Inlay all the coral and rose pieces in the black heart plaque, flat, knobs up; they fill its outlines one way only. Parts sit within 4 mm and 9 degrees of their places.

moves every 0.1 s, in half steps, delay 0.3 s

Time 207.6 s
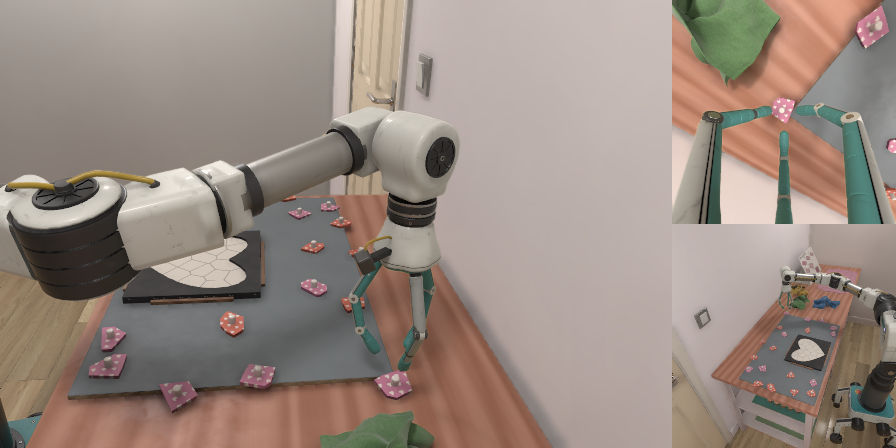C525 R527616398500600500474500597042t500473700i524514700m476514700e441556363

hold
R499510502t500506500i495497500m504497500
R501522502i491495500
R500538500t500506500i496497500m504497500
R500546500t500505500i496497500m504498500
R498546501i498499500m504498500
R498540501t500504499i494497499m505498499
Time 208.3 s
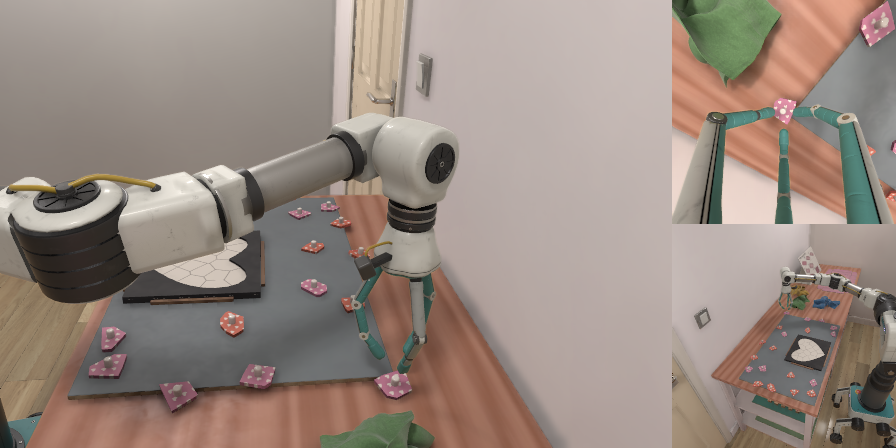C525 R527619398500600500474500597030t500479700i517510700m480511699e441558363

R498526501t500502500i498499500m502499500
R498516501t500505500i496498500m504498500
Ri497498500
Rt500505500i496498500m504498500
Rt500505500i496498500m504498500
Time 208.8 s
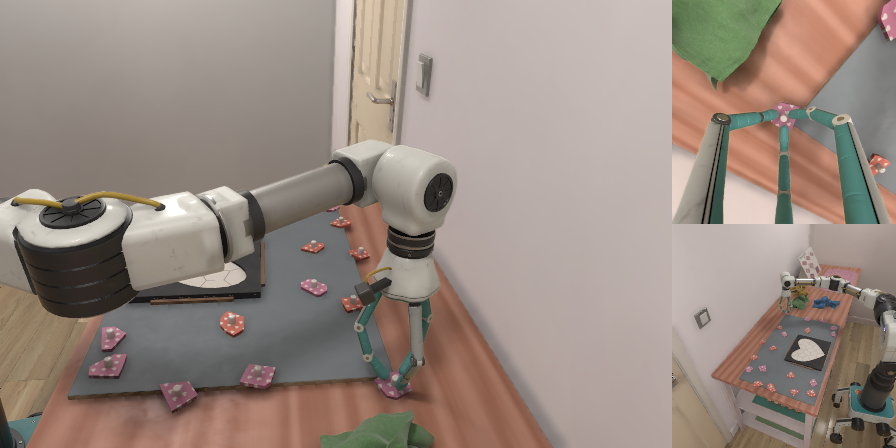C525 R527627397500600500474500597016t500486700i512507699m487508699e441561363

Rm504498500
Rt500501500i499500500m499500500
Rt500505498i494496497m504497498
Rt500508496i490494495m508495496
R496490501i490494496m509495497
